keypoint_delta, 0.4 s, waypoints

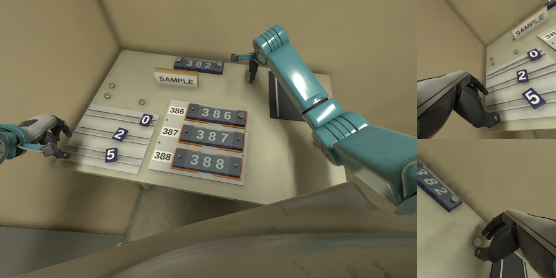R 160 504 541, 1 100 0, 18 0 98, 32, tips 15 23 125, 21 70 125, 4 70 126. L -381 459 231, 0 100 0, 26 0 -97, 32, tips 15 -14 124, 15 -79 125, 7 -43 74. Base. Camera 556, 0 88 47, 100 0 0

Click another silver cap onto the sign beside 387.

R501513504501501502501500502t500500500m500501500 L500500500501500495499500504t500500500i500500500m500500500 B500500500
